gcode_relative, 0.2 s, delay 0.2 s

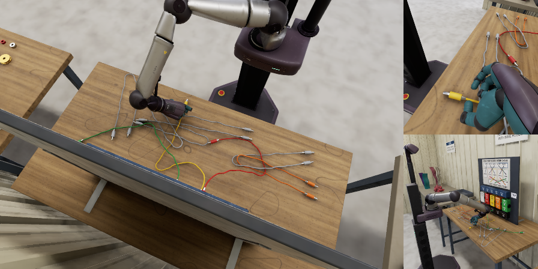R 397 -242 38, -47 -2 -88, -4 100 0, 13, tips 17 27 107, 17 67 108, 6 43 74, -10 40 66, -21 39 60. Base. Camera 837 43 998, -34 -14 -93, -39 92 0

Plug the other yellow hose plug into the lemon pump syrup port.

G91 G1 X-5.0 Y0.2 Z-15.2 A0.0 B0.0 C0.6 S13.4
